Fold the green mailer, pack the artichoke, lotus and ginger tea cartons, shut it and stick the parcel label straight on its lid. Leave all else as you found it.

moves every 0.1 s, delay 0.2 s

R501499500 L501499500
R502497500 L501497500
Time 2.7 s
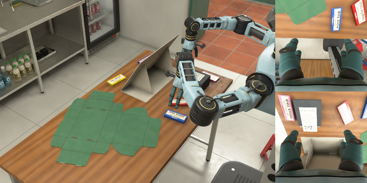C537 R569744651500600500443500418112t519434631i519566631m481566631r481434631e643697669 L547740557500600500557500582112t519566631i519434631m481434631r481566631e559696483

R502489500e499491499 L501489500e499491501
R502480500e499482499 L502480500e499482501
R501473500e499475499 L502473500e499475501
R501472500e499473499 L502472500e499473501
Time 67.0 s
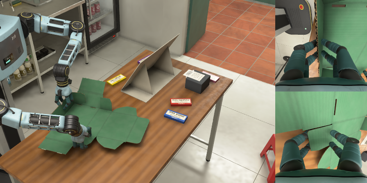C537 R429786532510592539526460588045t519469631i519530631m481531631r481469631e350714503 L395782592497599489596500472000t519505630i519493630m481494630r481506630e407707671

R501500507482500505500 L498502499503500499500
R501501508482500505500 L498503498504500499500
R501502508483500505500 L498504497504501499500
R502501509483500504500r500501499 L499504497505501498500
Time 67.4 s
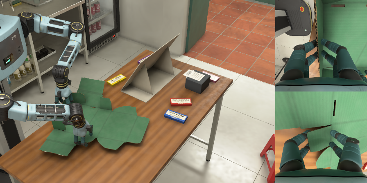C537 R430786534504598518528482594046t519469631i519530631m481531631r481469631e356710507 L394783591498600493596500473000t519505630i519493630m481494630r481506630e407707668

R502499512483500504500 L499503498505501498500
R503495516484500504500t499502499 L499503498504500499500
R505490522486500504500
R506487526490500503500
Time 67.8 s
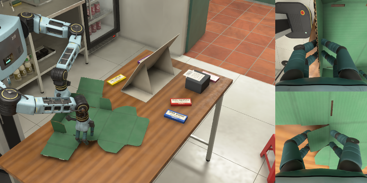C537 R431786537499600498528502596045t519469631i519530631m481531631r481470631e362708514 L394785590499600499596500472000t519505630i519493630m481494630r481506630e407708663

R507488530t500501500 L498500501500501500500
R508491532500500500500r500500501
R508497532505500498500e510500519
R508503532508500497500 L499499500
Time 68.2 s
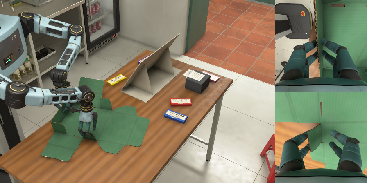C537 R434782546497599489528511595045t518469631i519530631m481531631r481470631e367707523 L394785590500600500596500472000t519505630i519493630m481494630r481506630e407708662

R508511530508500497500t501501500
R507517527507500498500
R505519521 L499500500500501500500
R502517514502500499500
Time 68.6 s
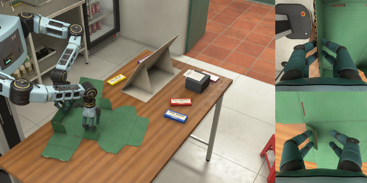C537 R437785557499600498528502596045t519469631i519530631m481531631r481469631e369709529 L394785590500600500596500472000t519505630i519493630m481494630r481506630e407708662

R500510507 Lt500477486i500540464
R499501502r500500499
R494479494 L499499500
R489458487t500499500
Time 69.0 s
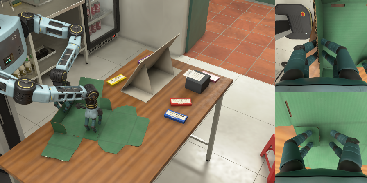C537 R438790561500600500528500596044t519470631i519530631m481531631r481469631e370711533 L394785590500600500596500472000t519505630i519493630m481494630r481506630e407708662

R481449480503500499500
R474453473505500499500e479477448 L499499500
R464466466509500498500e465484440 L499498501499501500500
R456479460512500498500e453490438 L499497501498500500500
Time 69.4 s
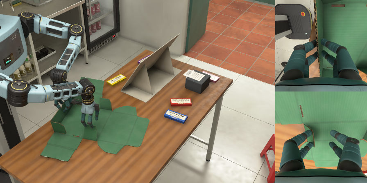C537 R433775555501600502528497596045t519469631i519530631m481531631r481469631e365704518 L394785590500600500596500472000t519505630i519493630m481494630r481506630e407708662

R450489456515500497500 L500496502496500501500
R447494454516500497500 L500496502495500502500
R447498453517500497500 L500495504494500502500
R448502453517500497500 L500495504494500502500
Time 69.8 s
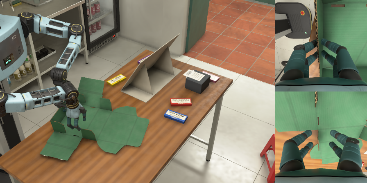C537 R417769540506598518528481594045t519469631i519530631m481531631r481469631e346702496 L394784590499600496596500472000t519505630i519493630m481494630r481506630e407708665

R449507452517500497500 L501495505494500502500
R451512452517500496500 L500495504494500502500
R453518453516500496500
R458522458514500497500 L500498502
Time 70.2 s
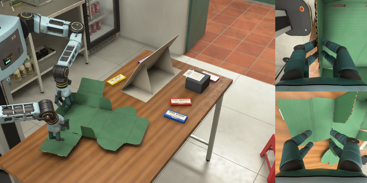C537 R400771524511592538526461588045t519469631i519530631m481531631r481469631e321702485 L394782591497599489596500472000t519505630i519493630m481494630r481506630e407707670

R470527470510500498500
R484529485
R494522495
hold
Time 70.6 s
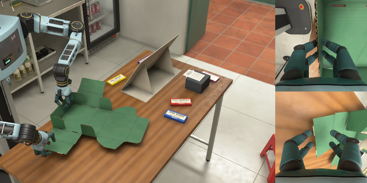C537 R388780512514585550525448582045t519469631i519530631m481531631r481469631e310703484 L394782592497599488596500472000t519505630i519493630m481494630r481506630e407707672

hold
hold
R499499502500500500500
hold
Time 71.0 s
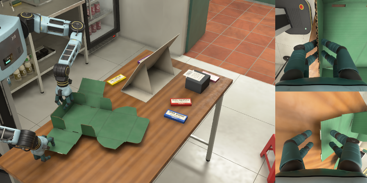C537 R388783512513585550525448582045t519469631i519530631m481531631r481469631e311704484 L395782592497599488596500472000t519505630i519493630m481494630r481506630e407707672

R500499503
R502499510
R505499518e508500501
R506495523499500500500e508497500
R507489523497500501500
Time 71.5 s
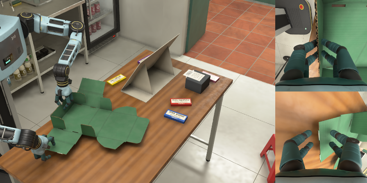C537 R389783515513585551525448582045t519469631i519530631m481531631r481469631e312704484 L395782592497599488596500472000t519505630i519493630m481494630r481506630e407707672

R506483521494500501500 L499500501500500500500
R505480520492500502500 L499501500501500500500
R505480519490500502500t499501500 L498502499502500499500
R505482520489500503500 L498503498504500499500t499477487m500539465r500462467
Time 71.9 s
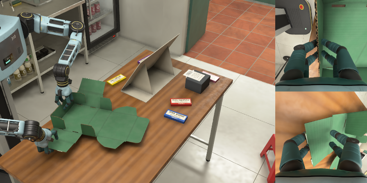C537 R391779522512588545526453585045t519469631i519530631m481531631r481469631e314702484 L395782592497599489596500472000t519505630i519493630m481494630r481506630e407707671

R505484521488500503500 L498504498505500499500
R506484523487500503500 L499504498505500499500
R507484527487499503500 L499504498505500498500
R508483531487500504500 L498504498505501498500
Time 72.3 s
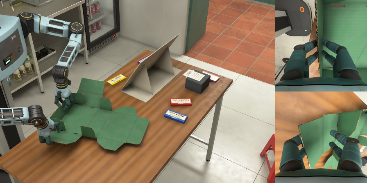C537 R393773528509594532527467590045t518469631i519530631m481531631r481469631e319701485 L394783591498600494596500473000t518506630i519493630m481494630r481506630e407708667

R510483535486500504500 L498503499504501499500
R511483540486500504500 L498502500503501499500
R512484545486500503500t501501501r500501501 L499501500
R513486548487500503500 L499500501501500500500
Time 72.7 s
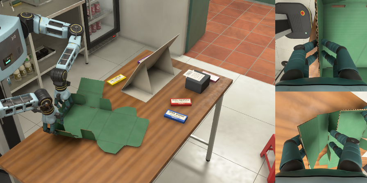C537 R396768539504599516528483595045t518469631i519530631m481531631r481469631e331701488 L394785590500600499596500472000t518506630i519493630m481494630r481506630e407708663

R513490548490500503500t501502500e551497531
R512495545493500502500
R509498534495500501500
R505500522 L499500500
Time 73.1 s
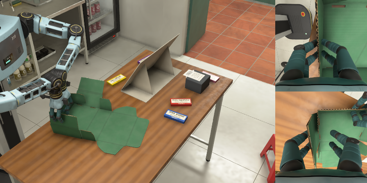C537 R401764555500600503529497596045t519469632i519530631m481531631r481469632e349700498 L394785590500600500596500472000t518506630i519493630m481494630r481506630e407708662

R502499511
Rr500501499
Rt499503499
hold
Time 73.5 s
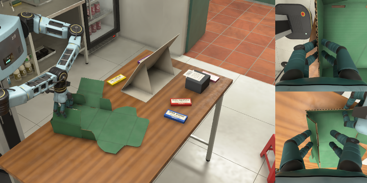C537 R402764561500600500529500596046t519468631i519530631m481531631r481468632e354700502 L394785590500600500596500472000t518506630i519493630m481494630r481506630e407708662

hold
R499500501
Rt500503500r500502500
Rt500504500
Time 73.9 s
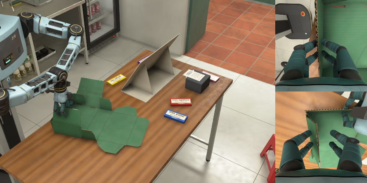C537 R402764561500600500529500596046t518469631i519530631m481531631r481469631e354700502 L394785590500600500596500472000t518506630i519493630m481494630r481506630e407708662

hold
hold
hold
hold
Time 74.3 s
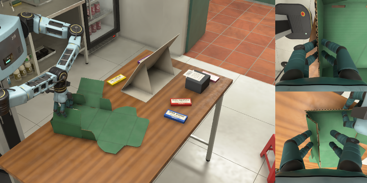C537 R402764561500600500529500596045t518469631i519530631m481531631r481469631e354700502 L394785590500600500596500472000t518506630i519493630m481494630r481506630e407708662

hold
hold
R497480489
R496464478
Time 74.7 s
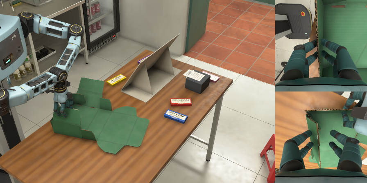C537 R402764561500600500529500596045t518469631i519530631m481531631r481469631e354700502 L394785590500600500596500472000t518506630i519493630m481494630r481506630e407708662

R503462471 L499500500
R514474472r500499500 L499501500
R531492475500499501500t501500500 L500502501500501501500
R543507479 L500503501500501502500
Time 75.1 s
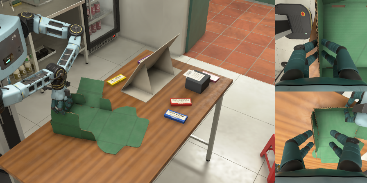C537 R404753553501600501528499596042t518472631i519530631m481531631r481470631e350696498 L394785590500600500596500472000t518506630i519493630m481494630r481506630e407708662

R550517482t500498500e523504521 L500503501
R550520483e524505524 L500503501501500502500
R546523484 L500504501501500502500
R539529486t500499500 L500505501501500503500
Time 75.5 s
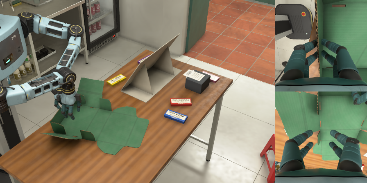C537 R420757546499600501528499596043t519471631i519530631m481531631r481469631e356697504 L394786590498600501596502472000t518506630i519493630m481494630r481506630e407709662

R528538490
R517546494499499498500
R508546497 L499505501
R503541499
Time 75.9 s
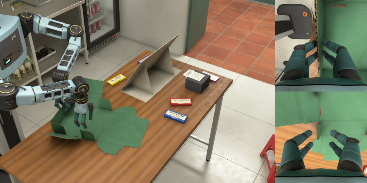C537 R431769542499600501528500596044t519470631i519530631m481531631r481469631e362703513 L394786590496600501596504472000t518506630i519493630m481494630r481506630e406709662

R500526499
R499513500
hold
hold
